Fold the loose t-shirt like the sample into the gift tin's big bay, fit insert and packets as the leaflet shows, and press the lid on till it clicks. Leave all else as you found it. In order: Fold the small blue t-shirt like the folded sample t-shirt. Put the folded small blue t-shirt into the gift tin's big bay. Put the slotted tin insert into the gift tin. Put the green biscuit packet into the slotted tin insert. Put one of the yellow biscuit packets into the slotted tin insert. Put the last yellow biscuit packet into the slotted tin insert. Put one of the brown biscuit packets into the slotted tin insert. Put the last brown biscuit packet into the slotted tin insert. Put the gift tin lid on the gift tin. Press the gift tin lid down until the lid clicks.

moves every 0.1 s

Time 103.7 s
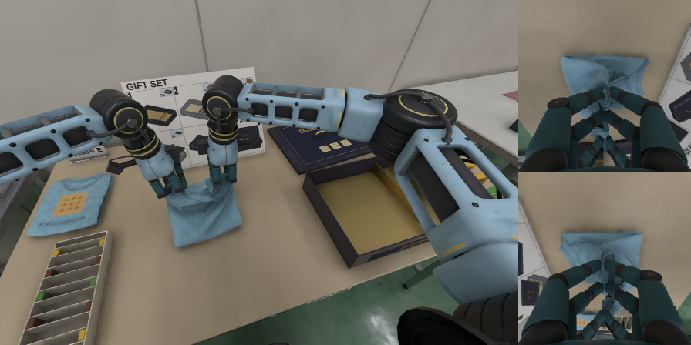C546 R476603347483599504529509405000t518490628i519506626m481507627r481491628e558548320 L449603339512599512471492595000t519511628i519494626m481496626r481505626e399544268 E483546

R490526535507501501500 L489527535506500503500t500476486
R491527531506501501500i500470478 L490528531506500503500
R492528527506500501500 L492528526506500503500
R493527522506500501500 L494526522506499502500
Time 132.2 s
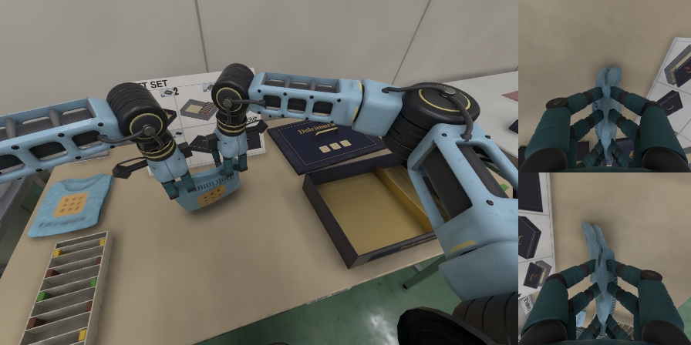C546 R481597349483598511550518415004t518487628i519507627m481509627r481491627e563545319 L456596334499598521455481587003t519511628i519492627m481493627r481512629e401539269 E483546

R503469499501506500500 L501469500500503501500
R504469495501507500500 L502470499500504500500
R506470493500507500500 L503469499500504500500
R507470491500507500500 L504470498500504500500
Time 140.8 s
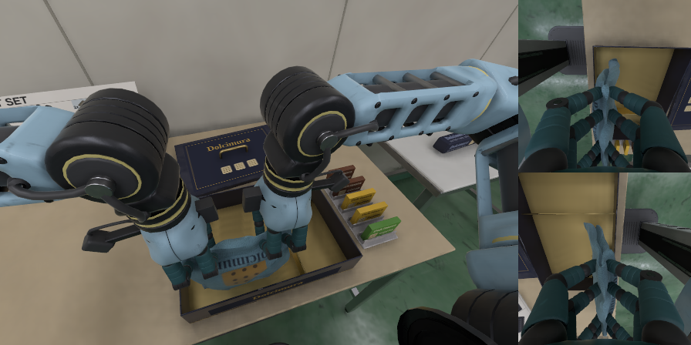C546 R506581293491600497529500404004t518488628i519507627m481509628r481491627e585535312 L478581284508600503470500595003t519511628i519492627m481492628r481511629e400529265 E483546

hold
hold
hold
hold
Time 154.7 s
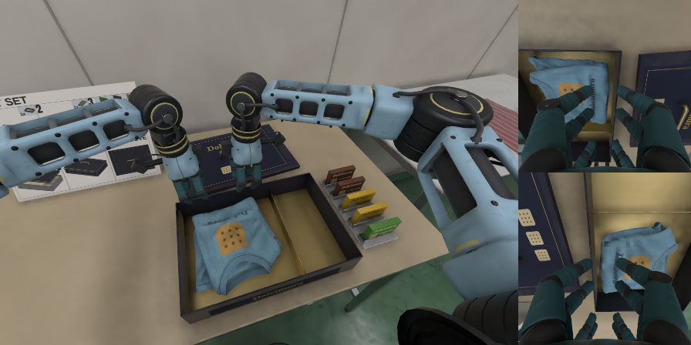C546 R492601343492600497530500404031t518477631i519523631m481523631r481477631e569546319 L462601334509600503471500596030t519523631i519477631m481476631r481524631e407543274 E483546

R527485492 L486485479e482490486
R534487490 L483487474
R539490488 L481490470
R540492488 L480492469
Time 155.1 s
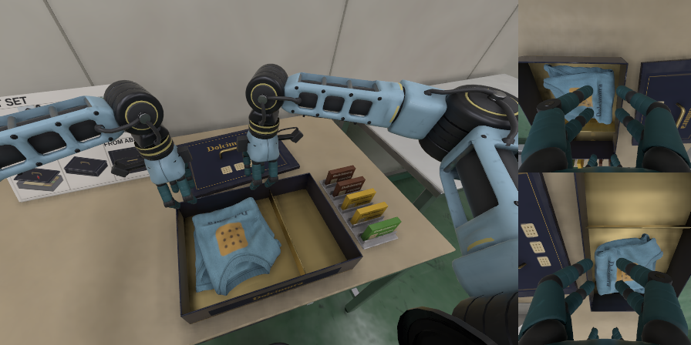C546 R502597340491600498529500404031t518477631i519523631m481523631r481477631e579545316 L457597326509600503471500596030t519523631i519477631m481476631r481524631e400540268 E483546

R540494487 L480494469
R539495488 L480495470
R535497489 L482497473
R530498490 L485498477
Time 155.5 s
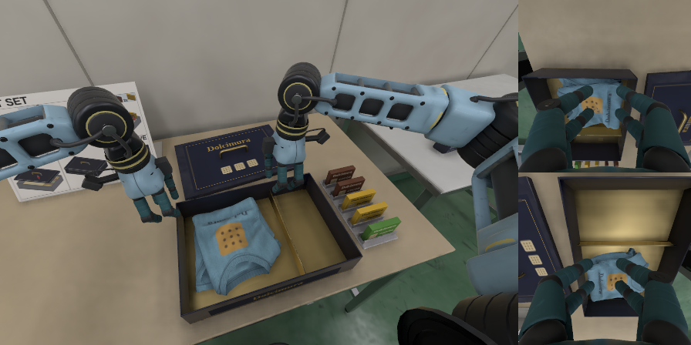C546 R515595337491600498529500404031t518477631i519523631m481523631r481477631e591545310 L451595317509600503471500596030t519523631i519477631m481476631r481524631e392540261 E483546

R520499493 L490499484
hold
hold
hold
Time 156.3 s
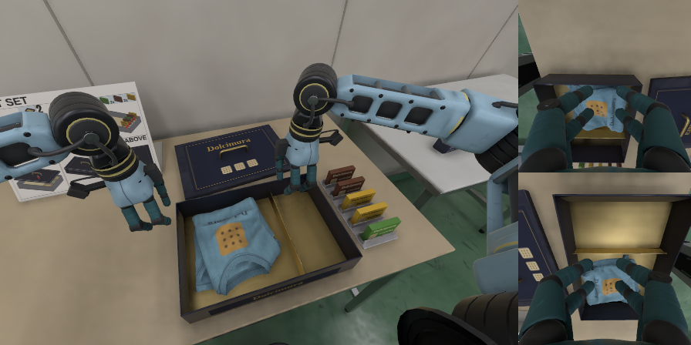C546 R520595335492600497530500404031t518477631i519523631m481523631r481477631e595546308 L448595313509600502471500596030t519523631i519477631m481476631r481524631e389540257 E483546

R506499499 L507500501501508500500
R507498498501500499500 L509500502502510500500t500505500i500495500m500495500r500505500
R508498498 L511500502502512500500t500504500i500496500m500496500r500505500
R509498498 L512500501502514499500t500505500i500495500m500495500r500506500
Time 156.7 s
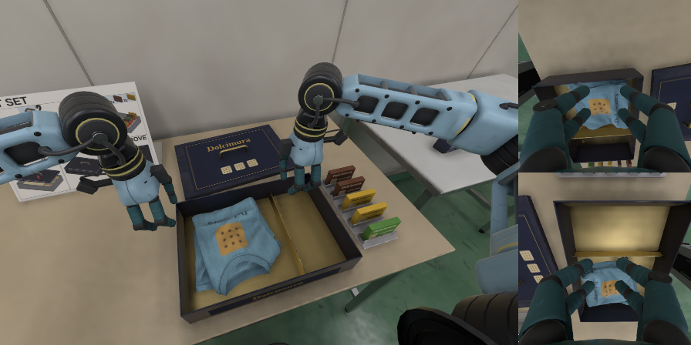C546 R522594335492600498530500404031t518477631i519523631m481523631r481477631e596546307 L451595314509600503483498599041t519529631i519472631m481471631r481529632e391540259 E483546

R510498498500500499500 L513501501502515499500t500505500i500494500m500495500r500506500
R511498498 L514501500503516499500t500505500i500494500m500495500
R512498498 L515502500503517500500t500506500i500493500m500493500r500506500
R512498498500500499500 L516502499503518500500t500505500r500505500
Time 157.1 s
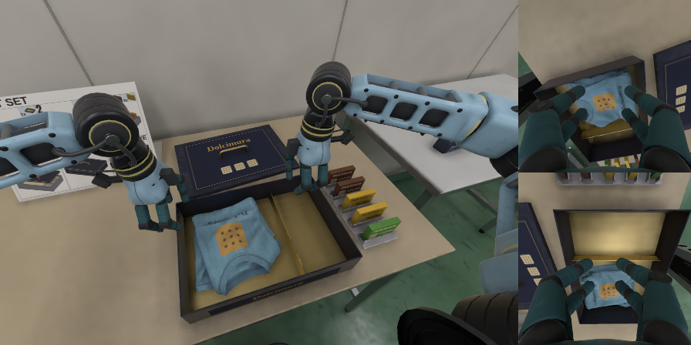C546 R526594335493600498530500404031t518477631i519523631m481523631r481477631e599546305 L456595314510599504502496600054t519535631i519465631m481465631r481535632e392541261 E483546

R513497498 L516503499503519499500t500507500i500492500m500492500r500508500
R514497498501500498500 L516503498503520499500i500495500
R514497498 L516504497503521499500t500509500i500491500m500491500r500509500
R514497497 L516505496503522499500t500505500i500494500m500494500r500506500
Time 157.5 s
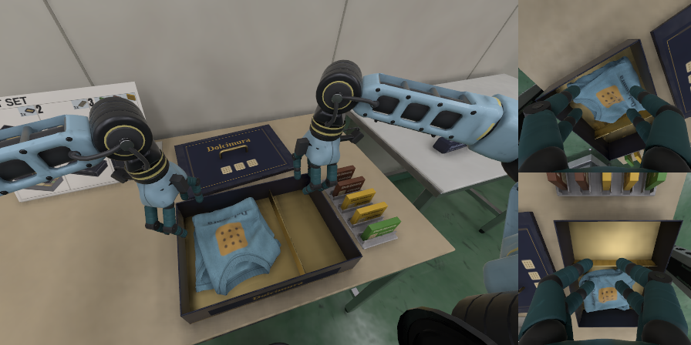C546 R531593334495600498529500404031t518477631i519523631m481523631r481477631e602546302 L462597314512599505525492596069t519543631i519458631m481457631r481542632e394542264 E483546

R514497497500500499500 L516506495504522499500t500509500i500490500m500490500r500510500e506501506
R515497497500500499500 L516506495504522499500t500505500i500494500m500494500r500506500
R515497498 L516507494504522499500t500510500i500490500m500490500r500510500
R516497498501500498500 L515507493503522499500t500506500i500494500m500494500r500506500
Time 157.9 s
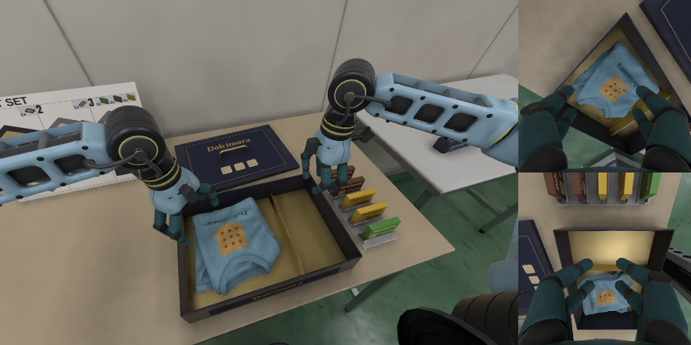C546 R536592334495600499529500404031t518477631i519523631m481523631r481477631e605547299 L467599313514599505549488586087t519552631i519449631m481449631r481551632e396542266 E483546

R515498498 L514508492503523499500t500510500i500489500m500490500r500511500
R515498497 L514508491503523500500t500506500i500493500m500493500r500507500
R515497497500500499500 L513508491504522500500t500510500i500490500m500489500r500510500
R515497497500500499500 L513509490504522499500t500506500m500493500r500506500
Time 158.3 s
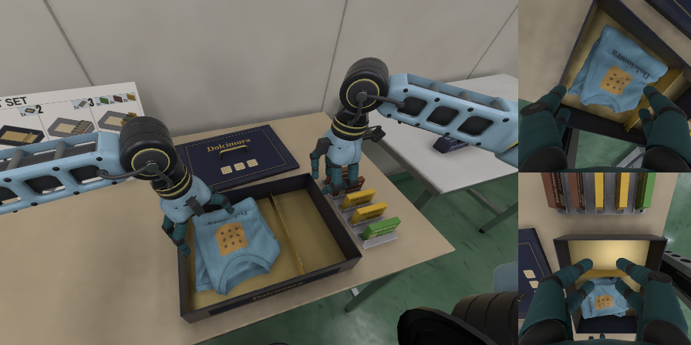C546 R541592333497600499529500404031t518477631i519523631m481523631r481477631e608547296 L472602310515599505570485570107t519562632i519439632m481438631r481561632e398544268 E483546

R514497498500500498500 L513510488504521498500t500506500i500494500m500494500r500506500
R513497498 L513511486504521498500
R513497498 L513513482505519498500
R512497498 L513515479505518498500
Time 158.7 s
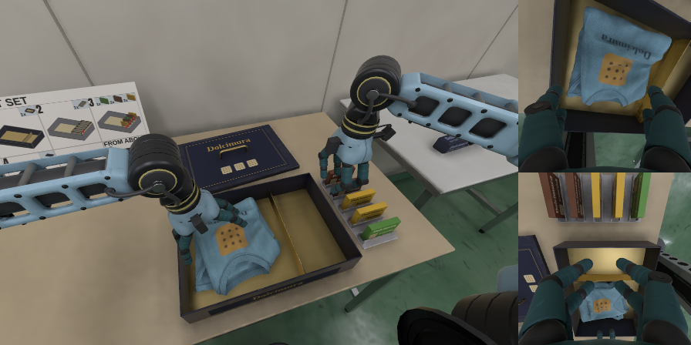C546 R546591333498600499529500404031t518477631i519523631m481523631r481477631e610548293 L476606306519598506584481551112t519566631i519434631m481434631r481566632e398547268 E483546

R509498498501500499500 L509511483503513498500
hold
hold
hold
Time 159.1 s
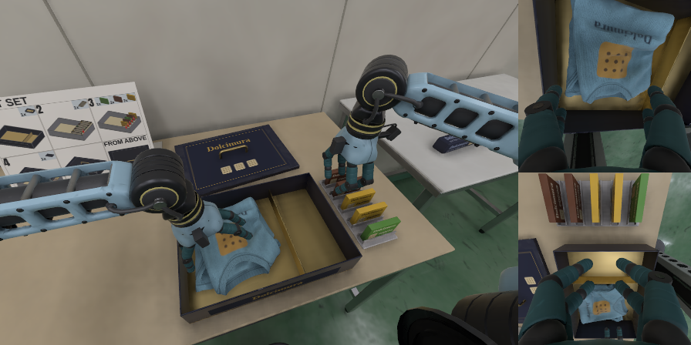C546 R547591333499600500529500404031t518477631i519523631m481523631r481477631e611548292 L478608303520598506588479543112t519566631i519434631m481434631r481566632e397548268 E483546

hold
hold
R499499498
hold
L499500498
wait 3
L500501497501501500500
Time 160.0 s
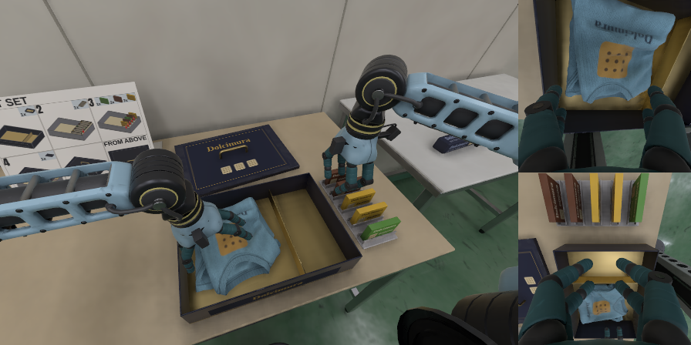C546 R547591333499600500529500404031t518477631i519523631m481523631r481477631e611548292 L478608303521598506588479543112t519566631i519434631m481434631r481566632e397549268 E483546

L502503495501503500500
L504507493502505500500
L505509492502506499500
L505512492502507499500
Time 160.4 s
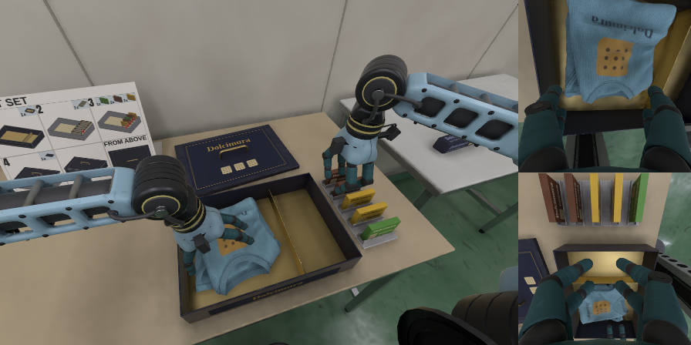C546 R547591333499600500529500404031t518477631i519523631m481523631r481477631e611548292 L479610301521598507589478540112t519566631i519434631m481434631r481566632e397549268 E483546

L504514492502508499500
L503517493503508499500
L502519494503507499500
L500521496
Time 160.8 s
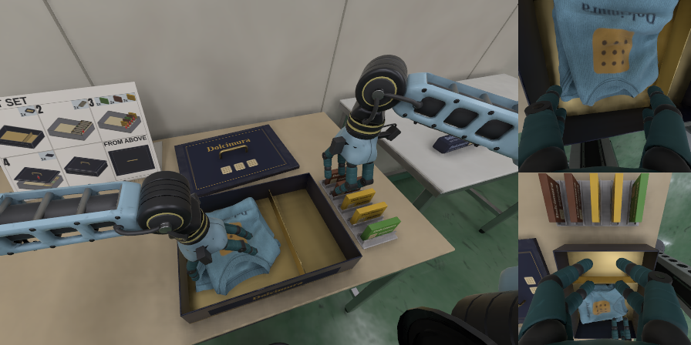C546 R547591333499600500529500404031t518477631i519523631m481523631r481477631e611548292 L481616299523597507592476530112t519566631i519434631m481434631r481566632e397552268 E483546

L500522497
L499522498
L499522498
L499519498
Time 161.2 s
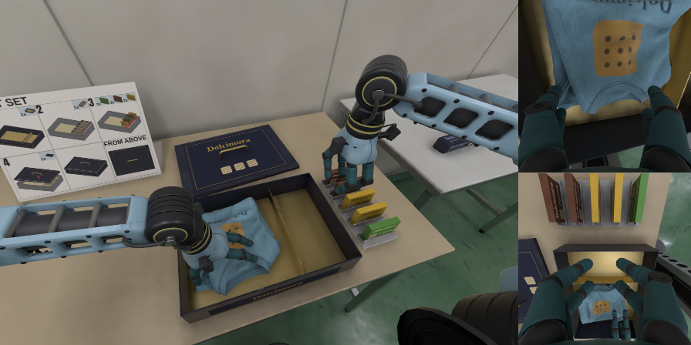C546 R547591333499600500529500404031t518477631i519523631m481523631r481477631e611548292 L481623299523597508593476529112t519566631i519434631m481434631r481566632e398556268 E483546

L499516498e501503501
L499510498e501500501
Le501499501
Re498496501
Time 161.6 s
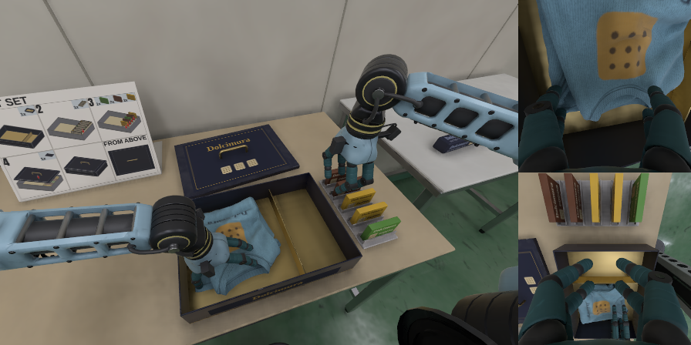C546 R547591333499600500529500404031t518477631i519523631m481523631r481477631e611548292 L481627298523597508593476529112t519566631i519434631m481434631r481566632e398557268 E483546

hold
hold
hold
hold
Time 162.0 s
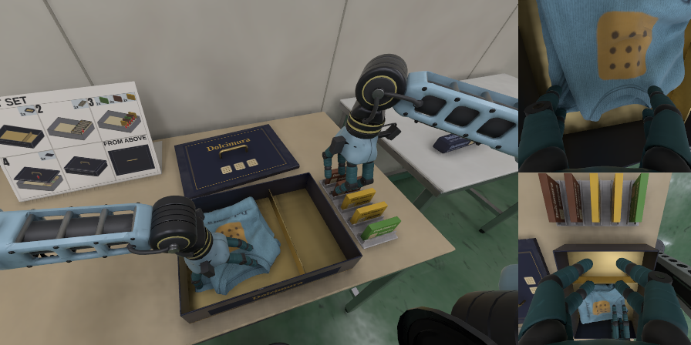C546 R547591333499600500529500404031t518477631i519523631m481523631r481477631e611547292 L481627298523597508593476529112t519566631i519434631m481434631r481566632e398556269 E483546

hold
hold
L500500499
hold
L500501499
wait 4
L500500499
L502500500
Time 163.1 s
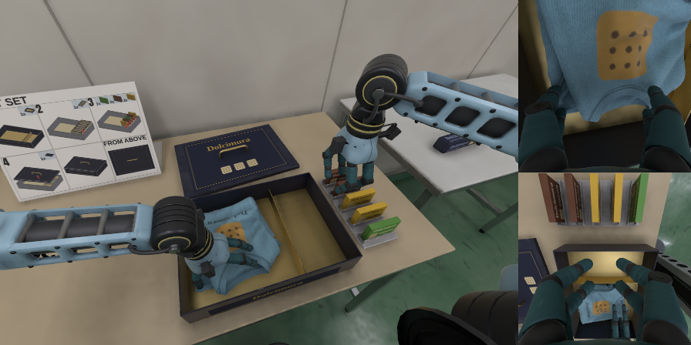C546 R547591333499600500529500404031t518477631i519523631m481523631r481477631e611547292 L481627298523597508593476529112t519566631i519434631m481434631r481566632e398557269 E483546

L503501500
L504501501
L505501501
L505500501
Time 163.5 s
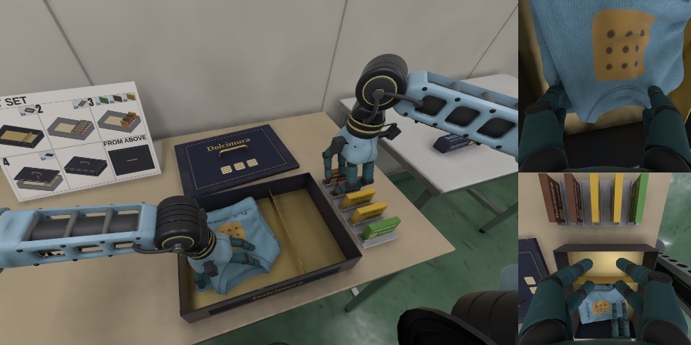C546 R547591333499600500529500404031t518477631i519523631m481523631r481477631e611547292 L482628299523597508593476529112t519566631i519434631m481434631r481566632e399557270 E483546

L505500500
L505501500
L505501500
L504501501
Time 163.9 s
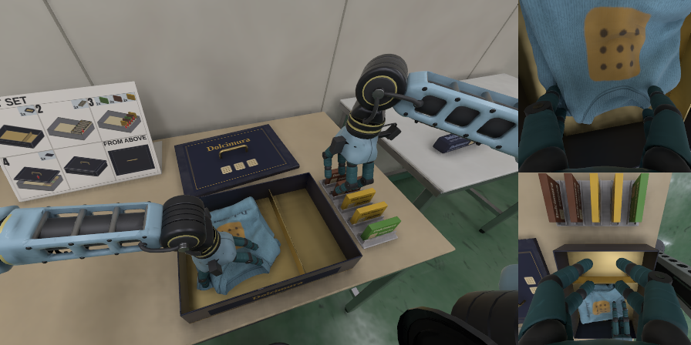C546 R547591333499600500529500404031t518477631i519523631m481523631r481477631e611547292 L484628299523597508593476529112t519566631i519434631m481434631r481566632e401557271 E483546

L503501500
L502500500
hold
Li500501500
